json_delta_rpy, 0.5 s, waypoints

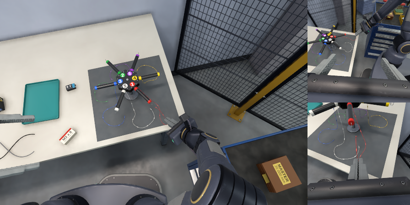R 421 -243 949, 59 49 -64, 64 -77 1, 1. L 277 114 1256, 25 -73 -63, -95 -32 -1, 110. Camera 187 -182 1698, 39 0 -92, -1 -100 0

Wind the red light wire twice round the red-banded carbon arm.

{"right": {"position": {"x": -44.1, "y": 99.3, "z": 37.1}, "rotation": {"roll": -1.0, "pitch": 1.8, "yaw": 7.3}, "grip": 0.03}, "left": {"position": {"x": -0.2, "y": 0.4, "z": 0.0}, "rotation": {"roll": 0.0, "pitch": -0.1, "yaw": 0.0}}}
